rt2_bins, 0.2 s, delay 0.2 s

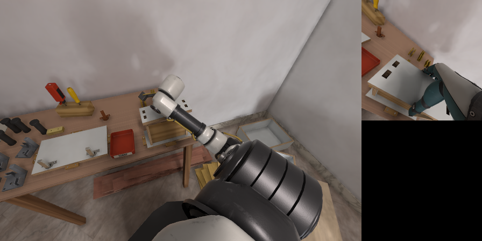R 452 -413 209, 0 0 -100, 87 -49 0, 96, tips 15 -12 123, 21 103 125, 4 100 125, -13 101 122, -27 96 107. Base. Head -49 48. Camera 45 -65 723, 44 -50 -75, -75 -66 0

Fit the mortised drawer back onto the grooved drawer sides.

0 129 128 126 130 126 128 32 128 128 128 128 128 128 128 128 128 128 128 128 128 128 128 128 128 128 128 128
